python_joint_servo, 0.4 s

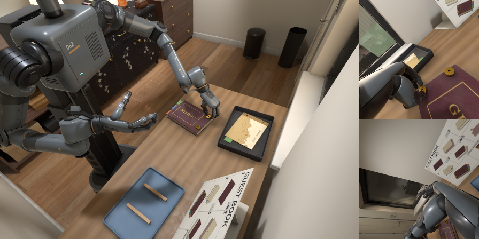R joints -33 23 7 134 -89 33 -127, 429 -171 364, 41 89 21, 87 -31 -37, 96, tips 17 -13 122, 29 106 123, 6 107 125, -18 107 121. L joints 38 50 -65 93 36 -40 40, 608 145 52, -2 -2 -100, -91 41 1, 14, tips 18 -35 121, 25 -65 124, 6 -66 124, -13 -40 64. Torso joints 743. Camera 717 -585 812, -24 64 -73, 95 30 -5
right.servo_j([-0.575, 0.396, 0.131, 2.339, -1.553, 0.574, -2.223])
right.gripper.move(0.096)
right.move_thumb(0.017, -0.013, 0.122)
right.move_index(0.029, 0.106, 0.123)
right.move_middle(0.006, 0.107, 0.125)
right.move_ring(-0.018, 0.107, 0.121)
left.servo_j([0.668, 0.870, -1.131, 1.630, 0.636, -0.701, 0.701])
left.gripper.move(0.014)
left.move_thumb(0.018, -0.035, 0.121)
left.move_index(0.025, -0.065, 0.124)
left.move_middle(0.006, -0.066, 0.124)
left.move_ring(-0.013, -0.040, 0.064)
torso.move(0.743)

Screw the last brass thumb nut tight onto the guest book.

left.servo_j([0.671, 0.874, -1.133, 1.636, 0.645, -0.710, 0.696])
left.gripper.move(0.035)
left.move_thumb(0.017, -0.021, 0.124)
left.move_index(0.026, -0.073, 0.124)
left.move_middle(0.006, -0.072, 0.125)
left.move_ring(-0.013, -0.040, 0.066)
